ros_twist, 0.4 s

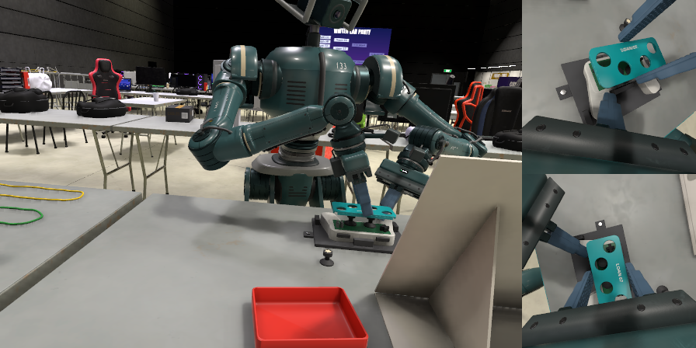R 443 29 86, 8 34 -94, 97 -23 0, 57. L 408 92 49, 28 -54 -79, -72 -66 20, 0. Base. Camera 1092 -288 330, -95 14 -27, 13 99 5

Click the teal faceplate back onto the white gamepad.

right_twist: {linear: {x: -0.001, y: 0.004, z: -0.065}, angular: {x: 0.00, y: 0.00, z: 0.00}}
right_gripper: {position: 0.047}
left_twist: {linear: {x: 0.000, y: 0.000, z: 0.000}, angular: {x: 0.00, y: 0.00, z: 0.00}}
left_gripper: {position: 0.000}
cmd_vel: {linear: {x: 0.000, y: 0.000}, angular: {z: 0.000}}
